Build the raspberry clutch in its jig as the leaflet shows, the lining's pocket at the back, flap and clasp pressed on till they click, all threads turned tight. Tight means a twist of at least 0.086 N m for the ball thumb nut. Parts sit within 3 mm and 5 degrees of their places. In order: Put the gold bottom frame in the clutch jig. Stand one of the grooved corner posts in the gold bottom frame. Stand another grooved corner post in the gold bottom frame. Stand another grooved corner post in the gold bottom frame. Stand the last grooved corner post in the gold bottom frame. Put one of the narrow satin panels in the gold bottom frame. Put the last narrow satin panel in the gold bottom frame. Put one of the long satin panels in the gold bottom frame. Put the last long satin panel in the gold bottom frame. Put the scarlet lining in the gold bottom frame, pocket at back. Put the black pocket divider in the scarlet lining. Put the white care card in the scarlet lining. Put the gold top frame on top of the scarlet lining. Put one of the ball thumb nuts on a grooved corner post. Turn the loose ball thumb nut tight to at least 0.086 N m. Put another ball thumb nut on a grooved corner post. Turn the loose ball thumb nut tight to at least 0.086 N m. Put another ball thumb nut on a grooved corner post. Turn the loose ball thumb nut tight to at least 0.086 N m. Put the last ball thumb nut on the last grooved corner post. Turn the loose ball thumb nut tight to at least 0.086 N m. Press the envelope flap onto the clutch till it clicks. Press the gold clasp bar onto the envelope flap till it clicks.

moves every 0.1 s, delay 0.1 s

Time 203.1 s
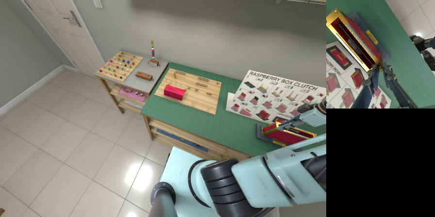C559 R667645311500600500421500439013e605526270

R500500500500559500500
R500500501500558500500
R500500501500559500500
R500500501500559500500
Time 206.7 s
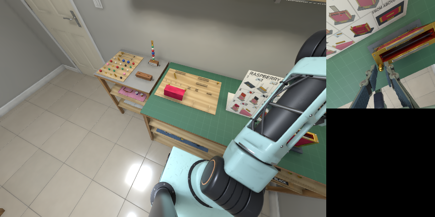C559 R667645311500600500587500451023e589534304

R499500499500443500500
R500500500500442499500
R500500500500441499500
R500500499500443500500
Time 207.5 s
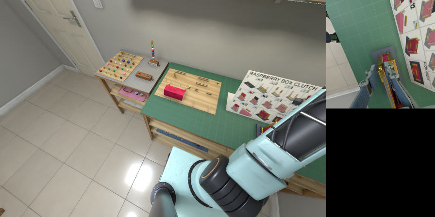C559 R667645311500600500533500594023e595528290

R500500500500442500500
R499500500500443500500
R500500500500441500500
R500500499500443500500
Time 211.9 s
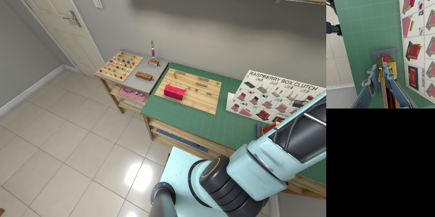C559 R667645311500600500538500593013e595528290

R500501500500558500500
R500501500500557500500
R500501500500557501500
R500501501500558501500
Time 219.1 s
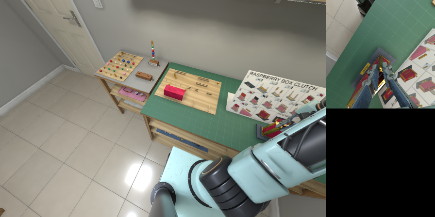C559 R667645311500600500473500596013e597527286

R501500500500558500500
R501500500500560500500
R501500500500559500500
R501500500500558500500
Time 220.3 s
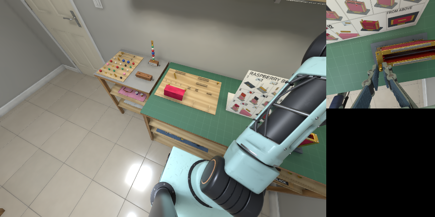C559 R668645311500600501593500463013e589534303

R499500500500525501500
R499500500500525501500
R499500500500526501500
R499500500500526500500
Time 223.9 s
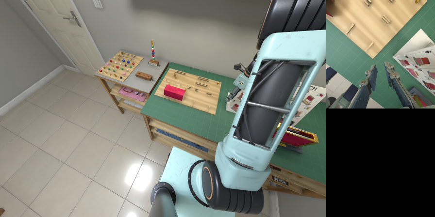C559 R603640360501600500574500567024e553521306

R483503514500485501500
R493502506500493500500
R498500502
hold
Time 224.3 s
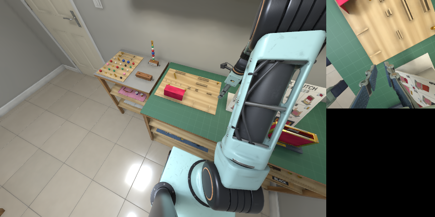C559 R597641365500600499560500580024e553521307

hold
B500501500
B500505501
B500513502
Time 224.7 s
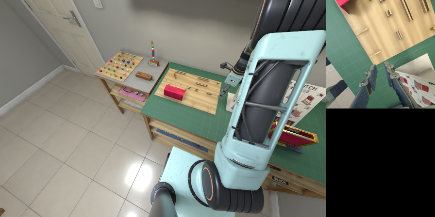C559 R597641365500600500560500580024e552521307

R499500500 B501520503
R498500500500500500500 B501523503
B500520502
B500512501
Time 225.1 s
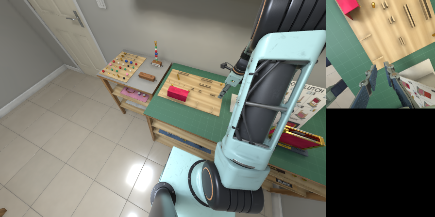C559 R597641365500600500560500580024e553521306

hold
hold
hold
R500500500
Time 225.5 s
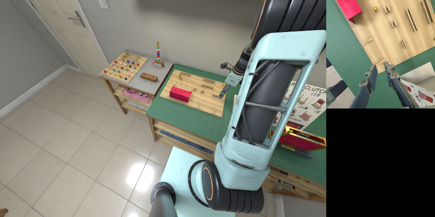C559 R597641365500600500560500580024e552521306

hold
hold
R494502505500495500500
R486504510500489500500
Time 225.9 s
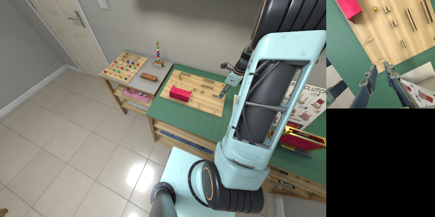C559 R596642365500600500557500582024e552521307

R476507518500480500500
R467509526500472500500
R458512532500465500500
R453513536500461500500
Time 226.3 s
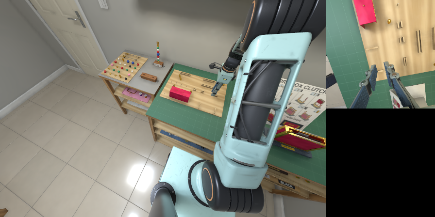C559 R582646376500600500521500598024e550525311

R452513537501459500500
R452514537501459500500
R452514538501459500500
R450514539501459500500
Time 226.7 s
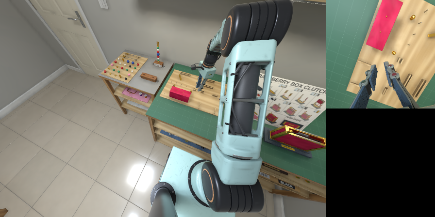C559 R564651390500600499467501594024e547531317

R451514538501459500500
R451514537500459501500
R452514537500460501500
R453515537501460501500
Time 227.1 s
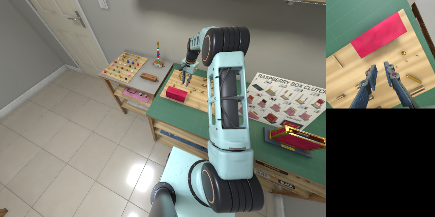C559 R539658409500600499414501551024e541550330

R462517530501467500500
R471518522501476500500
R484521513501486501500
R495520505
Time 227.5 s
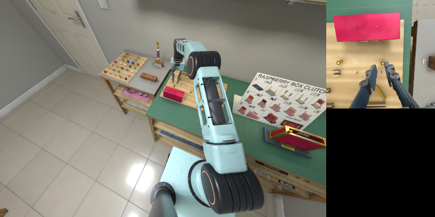C559 R527665418500600499401501516024e537565335

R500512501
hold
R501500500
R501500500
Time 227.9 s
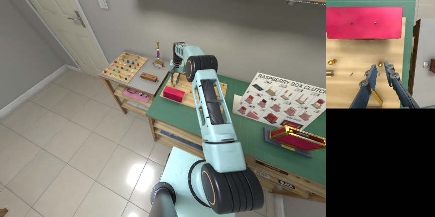C559 R526669418500600499401500515024e536570336

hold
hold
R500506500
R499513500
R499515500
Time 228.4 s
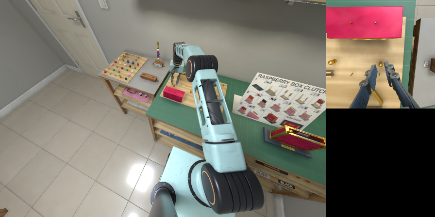C559 R526670419500600499401500515024e536570337

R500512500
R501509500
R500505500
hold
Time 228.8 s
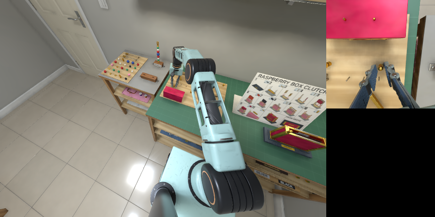C559 R526676418500600499401500515024e536574337

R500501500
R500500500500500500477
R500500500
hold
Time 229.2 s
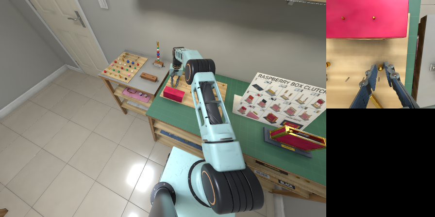C559 R526676418500600499401500515021e536574337

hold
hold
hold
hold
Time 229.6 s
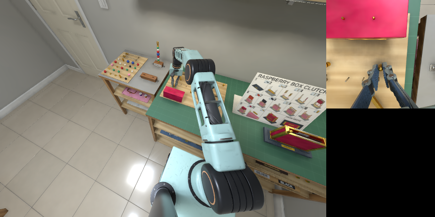C559 R526676418500600499401500515013e536574337

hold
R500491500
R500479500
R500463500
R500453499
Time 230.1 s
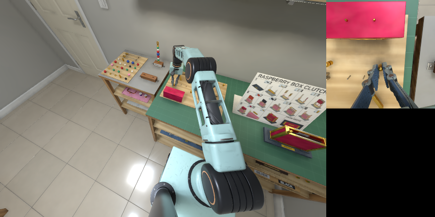C559 R526671418500600500401500515013e536571336

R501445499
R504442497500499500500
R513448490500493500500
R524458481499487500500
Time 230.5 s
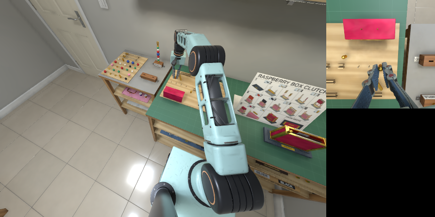C559 R527649418500600500401500515013e537558333

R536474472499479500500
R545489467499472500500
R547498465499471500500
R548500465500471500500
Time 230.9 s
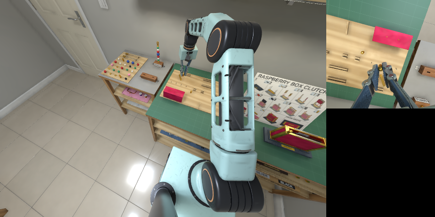C559 R541637407500600500401500484013e546539323

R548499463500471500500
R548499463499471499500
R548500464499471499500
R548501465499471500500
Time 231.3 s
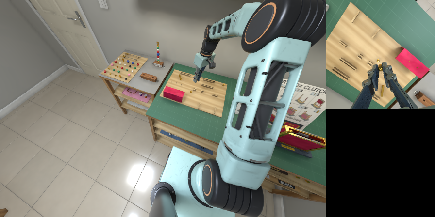C559 R562636392500600501417500444013e559527312

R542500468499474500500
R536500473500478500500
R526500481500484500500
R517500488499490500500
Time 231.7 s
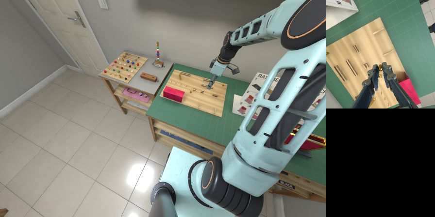C559 R581636378500600501445500416013e569521302

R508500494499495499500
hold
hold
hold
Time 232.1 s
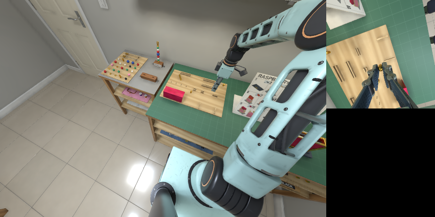C559 R586636374500600500453500412013e572521300

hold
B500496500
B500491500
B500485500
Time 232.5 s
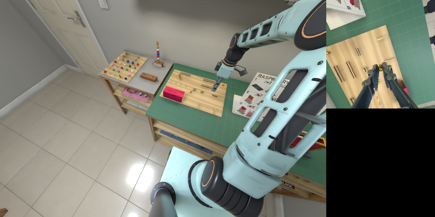C559 R586636374501600500453500412013e571520300

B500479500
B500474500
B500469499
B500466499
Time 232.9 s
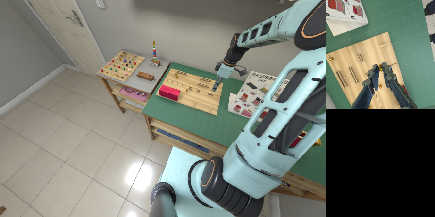C559 R586636374500600500453500412013e570521300

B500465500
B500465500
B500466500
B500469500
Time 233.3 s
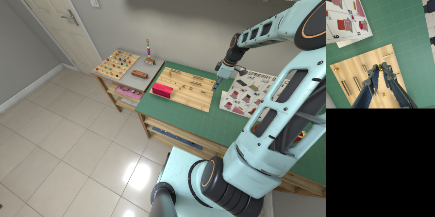C559 R586636374500600500453500412013e570521301

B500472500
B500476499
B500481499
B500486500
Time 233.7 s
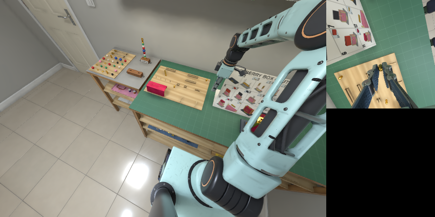C559 R585636374500600500453500412013e570521300

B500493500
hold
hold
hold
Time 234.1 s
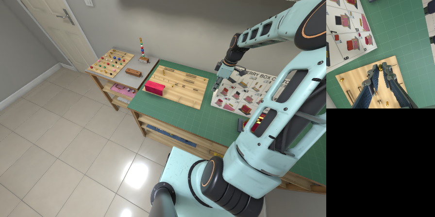C559 R585636374500600500453500412013e572521300

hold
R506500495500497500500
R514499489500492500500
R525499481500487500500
